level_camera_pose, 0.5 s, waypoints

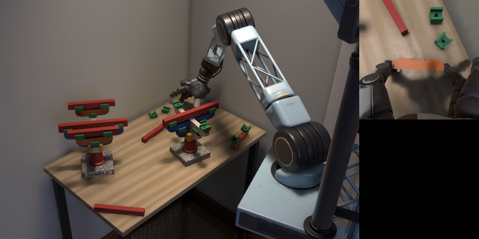R 43 1202 1848, -43 89 -15, -34 -1 94, 128, tips 0 -80 178, 30 125 156, 0 72 180, -30 125 157. Camera 1226, 1 56 83, 100 -1 0
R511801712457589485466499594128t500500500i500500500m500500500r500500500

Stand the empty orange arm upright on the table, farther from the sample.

R511796712462592488466498594113t500518504i500499500m500482502
